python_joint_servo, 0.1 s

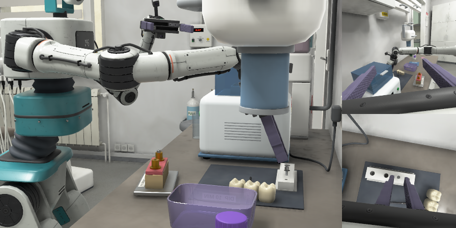R joints 81 31 -75 59 -115 78 37, 695 -287 916, 37 -7 -93, -17 -98 0, 27. L joints 30 40 20 125 -67 78 -13, 395 175 1229, 35 -93 -7, -93 -35 7, 128. Torso joints 344. Base. Camera 512 -1358 1203, -8 98 -17, 100 8 -1
right.servo_j([1.421, 0.541, -1.305, 1.024, -2.009, 1.358, 0.645])
right.gripper.move(0.027)
left.servo_j([0.515, 0.700, 0.357, 2.178, -1.177, 1.368, -0.233])
left.gripper.move(0.128)
torso.move(0.344)
base.move(0.000, 0.000, 0.000)

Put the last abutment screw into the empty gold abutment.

right.servo_j([1.417, 0.542, -1.305, 1.028, -2.012, 1.352, 0.651])
